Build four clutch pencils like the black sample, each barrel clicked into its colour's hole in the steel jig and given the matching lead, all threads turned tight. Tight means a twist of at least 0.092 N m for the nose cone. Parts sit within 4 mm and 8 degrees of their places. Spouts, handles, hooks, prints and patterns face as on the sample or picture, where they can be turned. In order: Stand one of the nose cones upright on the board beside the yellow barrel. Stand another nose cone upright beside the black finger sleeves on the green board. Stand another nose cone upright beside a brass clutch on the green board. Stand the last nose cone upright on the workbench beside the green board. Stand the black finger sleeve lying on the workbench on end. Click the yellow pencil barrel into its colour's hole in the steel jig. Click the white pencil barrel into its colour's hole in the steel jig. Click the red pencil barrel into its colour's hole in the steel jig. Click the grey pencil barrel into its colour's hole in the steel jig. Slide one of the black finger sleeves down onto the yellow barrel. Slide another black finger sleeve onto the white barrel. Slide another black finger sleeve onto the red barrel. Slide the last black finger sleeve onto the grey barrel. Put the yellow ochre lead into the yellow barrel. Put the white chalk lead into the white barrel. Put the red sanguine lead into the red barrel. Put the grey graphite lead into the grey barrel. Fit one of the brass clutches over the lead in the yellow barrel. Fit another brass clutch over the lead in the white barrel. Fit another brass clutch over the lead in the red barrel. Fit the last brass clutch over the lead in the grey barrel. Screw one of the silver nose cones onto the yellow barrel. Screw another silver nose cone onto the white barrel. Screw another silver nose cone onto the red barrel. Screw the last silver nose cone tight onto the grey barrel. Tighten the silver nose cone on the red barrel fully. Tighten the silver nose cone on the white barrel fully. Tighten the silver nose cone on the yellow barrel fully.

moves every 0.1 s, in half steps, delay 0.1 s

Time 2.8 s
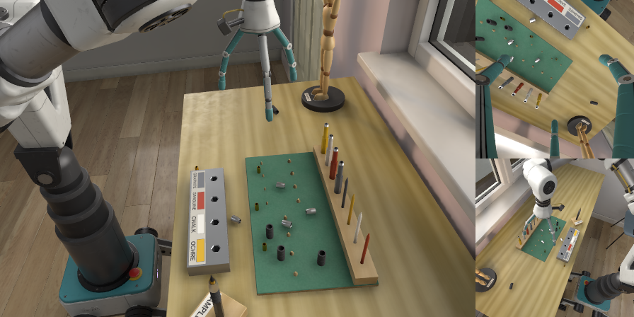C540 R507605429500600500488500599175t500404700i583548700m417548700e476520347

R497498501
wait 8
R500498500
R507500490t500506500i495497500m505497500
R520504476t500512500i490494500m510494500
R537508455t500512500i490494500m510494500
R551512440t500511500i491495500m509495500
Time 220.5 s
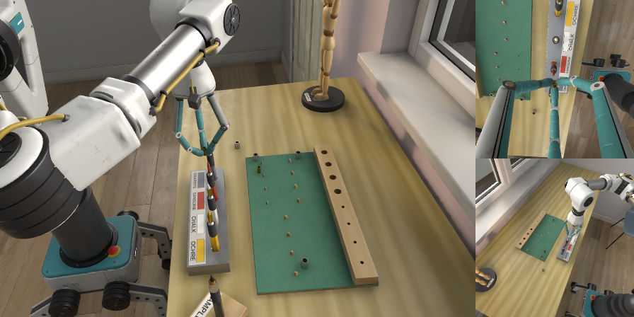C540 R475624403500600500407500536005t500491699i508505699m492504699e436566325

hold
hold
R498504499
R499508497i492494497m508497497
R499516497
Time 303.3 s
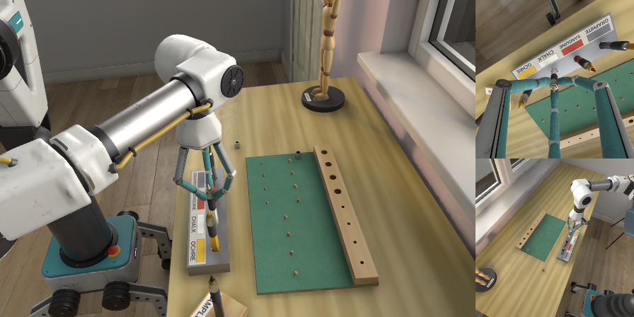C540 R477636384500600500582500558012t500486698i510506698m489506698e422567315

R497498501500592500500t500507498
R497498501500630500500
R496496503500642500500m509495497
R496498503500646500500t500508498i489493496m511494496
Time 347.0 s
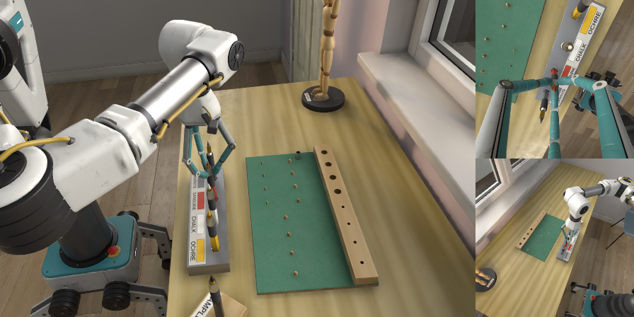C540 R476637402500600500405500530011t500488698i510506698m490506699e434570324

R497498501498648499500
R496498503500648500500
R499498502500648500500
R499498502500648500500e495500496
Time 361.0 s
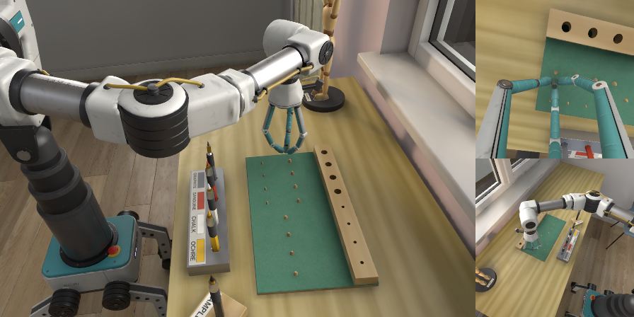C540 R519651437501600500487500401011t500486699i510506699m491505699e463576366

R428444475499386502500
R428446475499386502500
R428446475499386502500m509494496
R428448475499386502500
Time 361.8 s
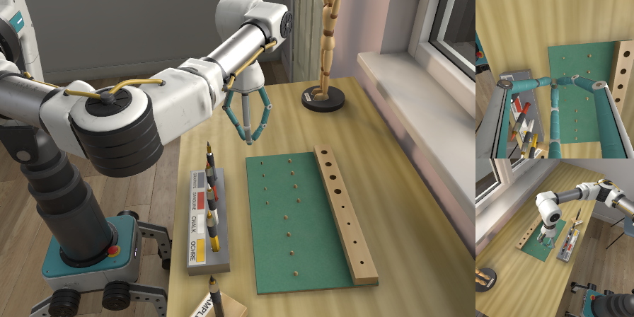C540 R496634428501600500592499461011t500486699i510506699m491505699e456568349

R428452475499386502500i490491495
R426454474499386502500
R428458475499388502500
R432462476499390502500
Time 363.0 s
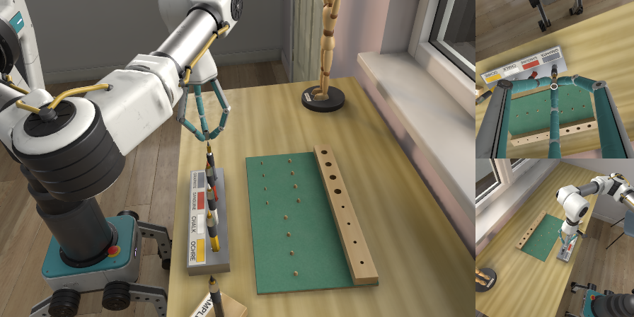C540 R475624419500600500571500570011t500486699i511505699m490505699e447564336

R496502503
R496508503
R496516503
R496522503
R496528503
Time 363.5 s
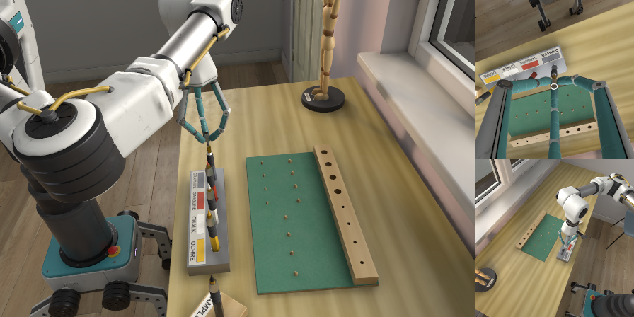C540 R475627420500600500571500570011t500486699i511505699m490505699e447565336

R497532501
R497536501
R499536502
R496530503
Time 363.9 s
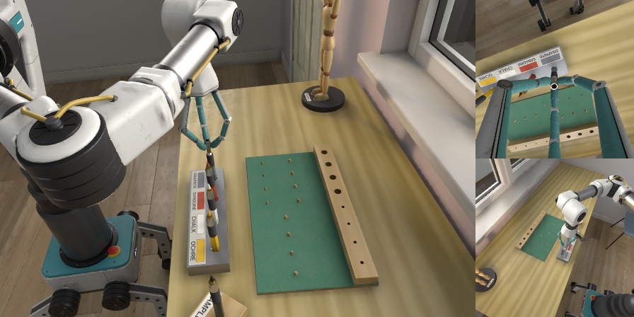C540 R475633420500600500571500570011t500486699i511505699m490505699e447567336

R497520501
R497510501
hold
hold
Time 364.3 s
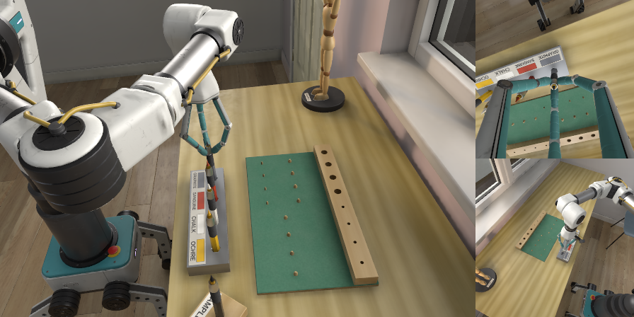C540 R475635420500600500571500570011t500486699i511505699m490505699e447569336

R499500502500548500500t500510497i486491494m513492495
R499500502500598500500t500511497
R499500502500636500500i485491494m513492495
R497500501500650500500e498500499
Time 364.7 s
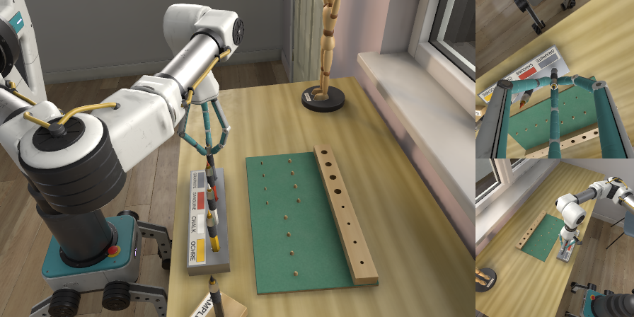C540 R475635420500600500593500536011t500486699i510506699m491505699e447569336

R497500501500654500500i486491494
R497500501500654500500
R497500501500656500500
R497500501500656500500
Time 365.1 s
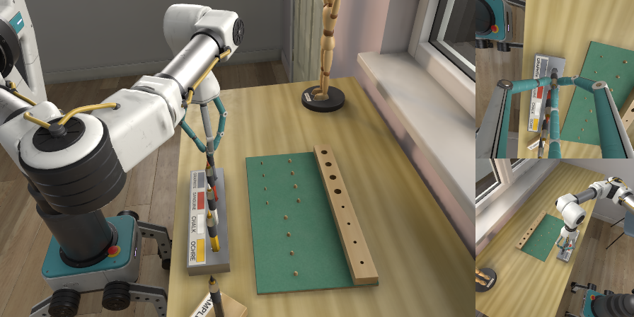C540 R475635419500600500588500453011t500486699i510506699m491505699e447569336

R497500501500656500500e495500496
R497500501500656500500t500512496i487489494
R497500501500656500500
R497500501500656500500
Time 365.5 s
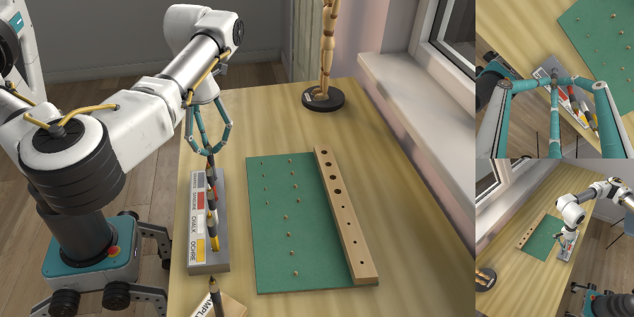C540 R475636419500600500520500402011t500486699i510506699m491505699e446569336

R497500501500654500500
R496500503498654499500e497502496
R496500503498656499500
R496500503498656499500
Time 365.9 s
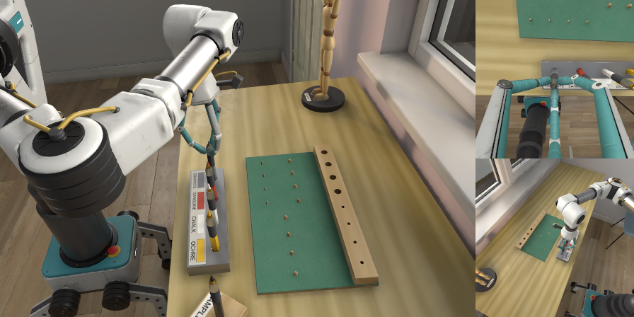C540 R474636419500600500438500421011t500486699i510505699m491505699e446570336

R496500503500656500500
R496500503500656500500e497502496
R497500501500656500500
R497500501500656500500
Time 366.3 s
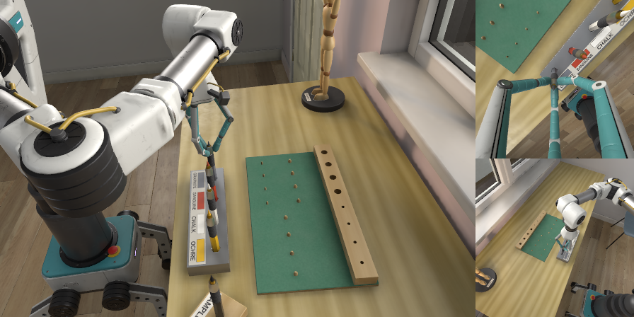C540 R474636420500600500400500497011t500486699i510505699m491505699e446570336

R497500501500654500500
R498500504500654500500
R498500504500656500500i487489494m512491495e498502499
R498500504500656500500
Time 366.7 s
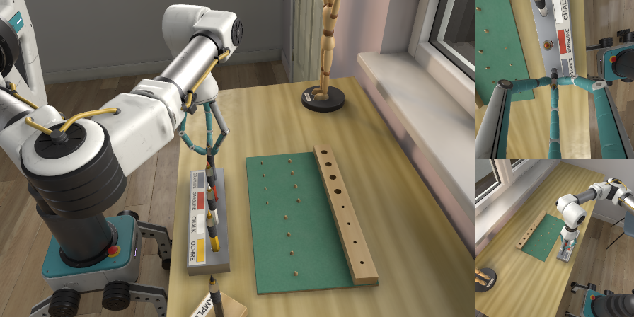C540 R474636420500600500433500575011t500486699i510505699m491505698e447571336

R499500502500656500500
R499500502500648500500
R499500502500606500500
Rt500509497i490493496m509494496
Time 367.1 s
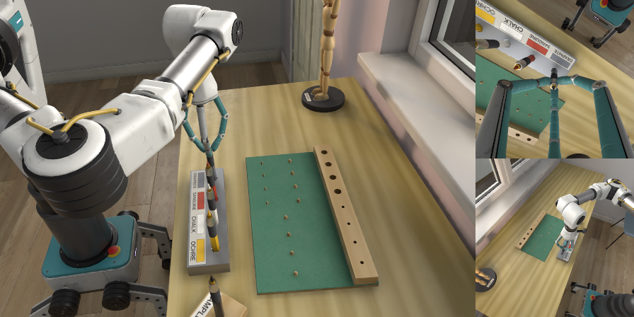C540 R475636420500600500508500600011t500486699i511504699m491505699e447571336

R497500501500518500500t500503499i496498499m503498499
R497498501500488500500t500499500i500501500m500501500
R497498501500442500500t500499500i501501500m499501500e496494494
R497498501500396500500t500498500i501501500m499501500
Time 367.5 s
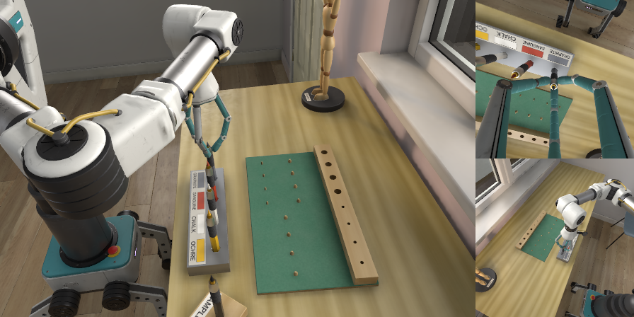C540 R475636420500600500506500600014t500484699i512506699m489506699e447571336

R497498501500364500500t500498500i502501500m498501500
R497498501500350500500t500496500i504502500m497502500
R497498501498344499500t500498500
R499498502498344499500i503502500m496502500e497496496
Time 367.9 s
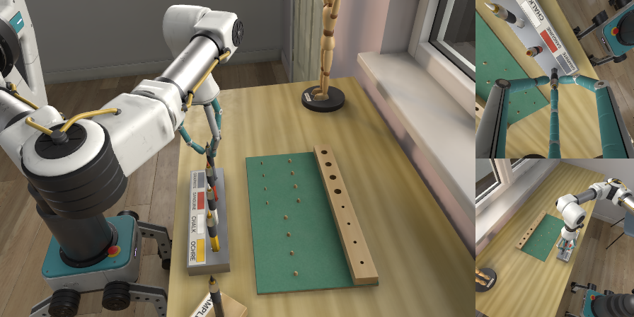C540 R475636419500600500433500574021t500481699i515508699m486507699e446571336

R498498504498342499500m497502500
R498498504500344500500t500499500i501502500
R496498503500342500500
R497498501500342500500m499501500e497496496
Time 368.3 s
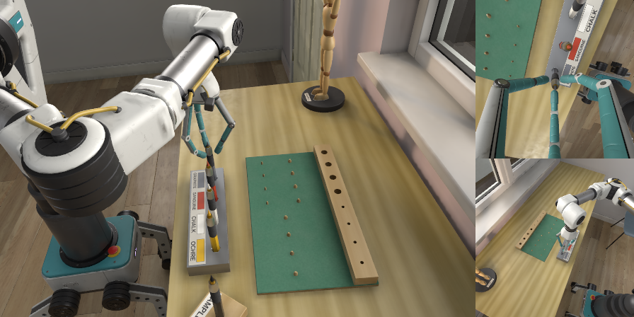C540 R475636420500600500400500495026t500480699i517510699m483509699e447571336

R497498501500342500500
R497498501500344500500
R497498501500344500500
R499496502500344500500
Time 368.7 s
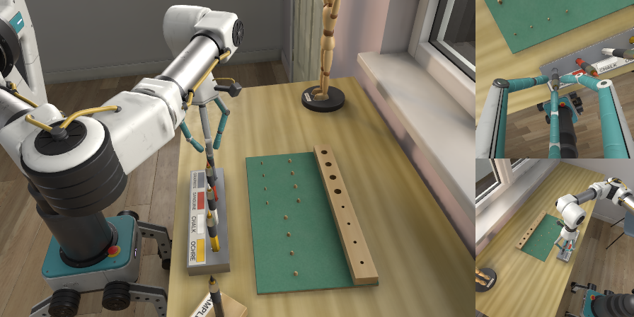C540 R475636420500600500441500419027t500480699i517510699m483510699e447570336

R497496501500342500500e497496496
R499498502500342500500
R497498501500342500500
R497498501500344500500
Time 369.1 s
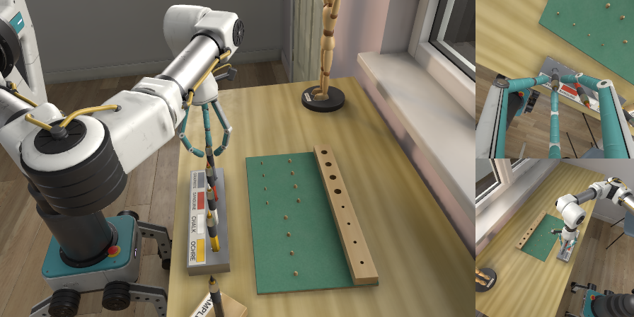C540 R475636419500600500526500404027t500480699i517510699m483510699e447570336

R497498501500344500500e495496496
R499498502500344500500
R499498502500342500500
R496498503500342500500t500502500i499499500m502499500
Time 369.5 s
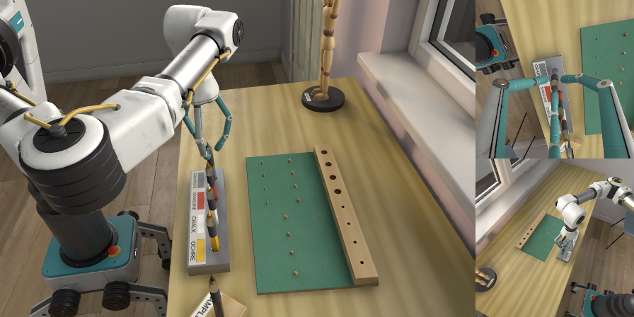C540 R475636419500600500591500459027t500480699i517510699m483510699e447569336

R496498503500342500500i497498499m503498499
R496498503500342500500t500507498i491495497m509495497e497496496
R499498502500344500500t500501500i499500500m501500500
R499498502500352500500t500504499i496498499m504498499
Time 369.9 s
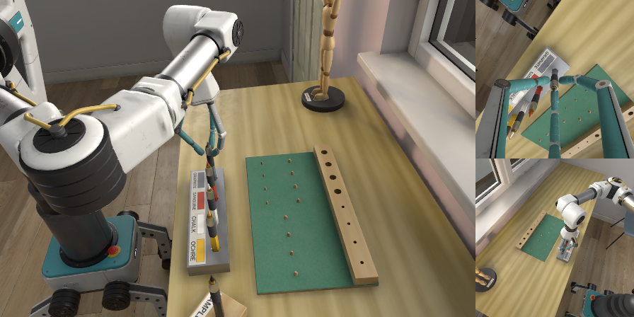C540 R475636420500600500589500546015t500485698i511507697m488507698e447569336

R497498501500392500500t500506499i493496498m508496498
Rt500511497i487492496m513492496
Ri489493496
Rt500509497i489492496m512493496
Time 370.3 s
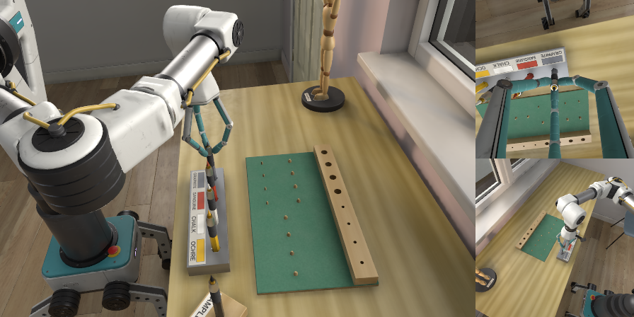C540 R475636419500600500559500581012t500487698i510506698m489506698e446569336

hold
hold
R499498502500546500500
R499498502500592500500
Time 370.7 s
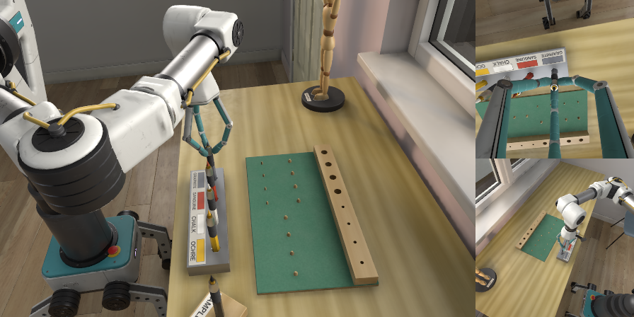C540 R475636419500600500562500578011t500487698i510506698m490506698e446569336

R499498502500628500500e498500499
R497498501498642499500
R496498503500646500500
R496498503500646500500
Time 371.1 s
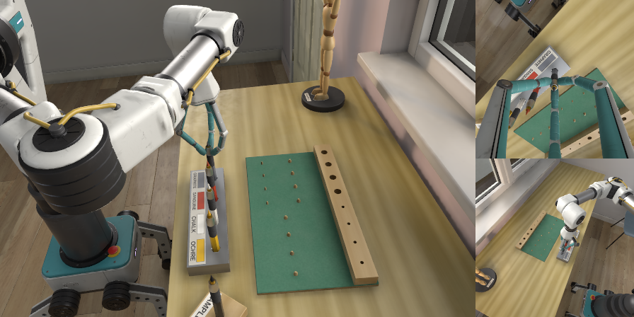C540 R475636419500600500599500515011t500487698i510506698m490506698e447569336

R496498503500646500500
R499498502500648500500e497500496
R499498502500648500500
R499498502501648498500
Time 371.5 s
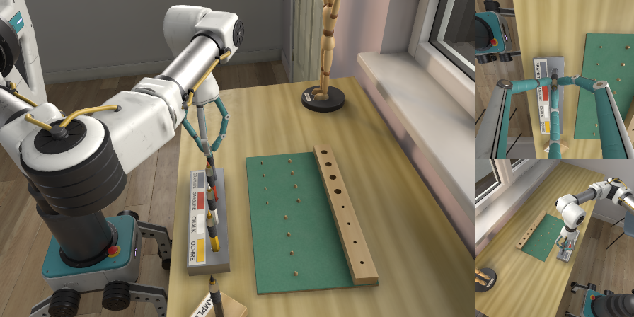C540 R475636419500600500577500437011t500487698i510506698m490506698e447569336

R497498501498648499500
R497498501498648499500
R496498503500646500500e497500496
R498498504501646498500i488494495
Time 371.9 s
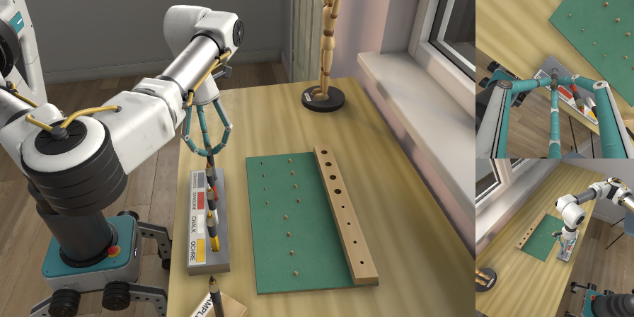C540 R475636419500600500505500400011t500487698i510506698m490506698e447570336

R499498502501646498500
R499498502500648500500
R497498501500648500500
R497498501500648500500e495500496
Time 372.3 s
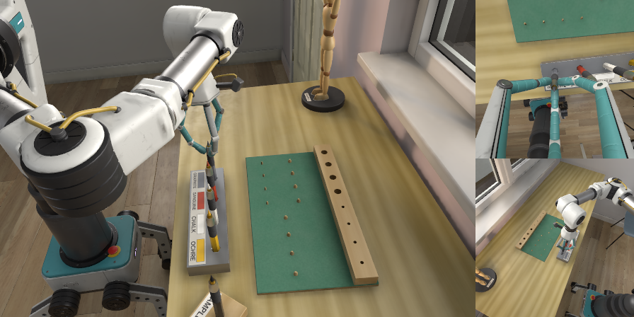C540 R475636419500600500429500429011t500487698i509507698m490506698e447570336

R497498501498648499500
R497498501500648500500i489492495m512493495
R499498502500648500500
R499498502500646500500
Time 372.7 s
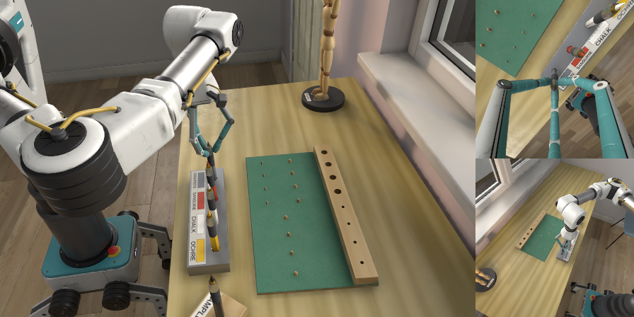C540 R475636419500600500400500505011t500487698i510507698m490506698e446571336

R499498502500646500500e498502499
R496498503500646500500
R497498501500648500500
R497498501500648500500
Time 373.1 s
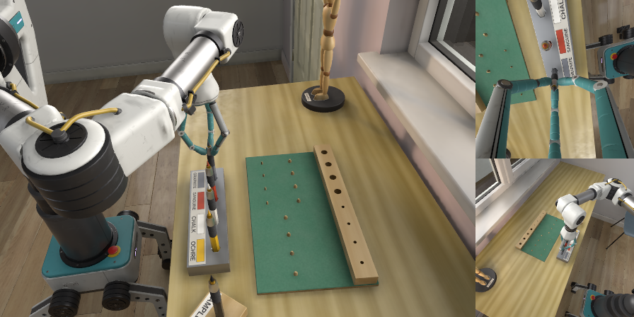C540 R475636420500600500436500577011t500487698i510507698m490506698e446571336

R497498501500648500500
R499498502500640500500i489491495e498500499
R498498504500600500500
Rt500506498i492493497m509495496
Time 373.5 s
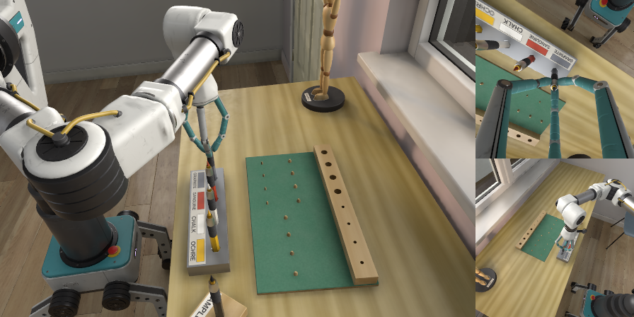C540 R475636419500600500508500600011t500487698i510506698m490506698e446571336

R497498501500516500500t500502499i497499499m503498499
R497496501500488500500t500499500i500502500m499500500
R497496501498442499500t500499500i500502500m499501500
R497496501498396499500t500498500i501501500m498501500
